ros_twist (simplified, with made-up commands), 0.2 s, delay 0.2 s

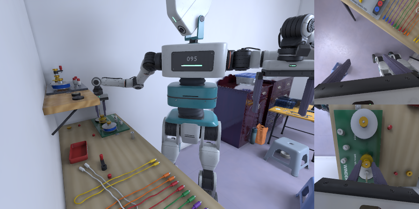R 15 -673 81, 0 0 -100, 66 -75 0, 38. L 349 311 319, 0 0 -100, 0 -100 0, 128. Base. Camera 935 51 515, -91 -27 -32, -28 96 -3

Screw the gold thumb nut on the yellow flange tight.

right_twist: {linear: {x: 0.000, y: 0.000, z: 0.000}, angular: {x: 0.00, y: 0.00, z: 1.90}}
right_gripper: {position: 0.038}
left_twist: {linear: {x: 0.000, y: 0.000, z: 0.000}, angular: {x: 0.00, y: 0.00, z: 0.00}}
left_gripper: {position: 0.128}
cmd_vel: {linear: {x: 0.000, y: 0.000}, angular: {z: 0.00}}
